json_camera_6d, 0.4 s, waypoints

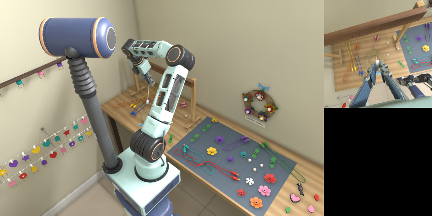R -69 -153 1392, 32 53 79, 72 40 -56, 14. Base. Camera 1123, -7 -76 -65
{"arm": {"position": [-0.069, -0.153, 1.392], "rotation": [0.611, -0.751, 0.251, 0.723, 0.400, -0.563], "gripper": 0.014}, "base": [0.000, 0.000, 0.000]}

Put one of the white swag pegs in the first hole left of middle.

{"arm": {"position": [-0.103, -0.222, 1.475], "rotation": [0.607, -0.756, 0.244, 0.727, 0.405, -0.554], "gripper": 0.000}, "base": [0.000, 0.000, 0.000]}
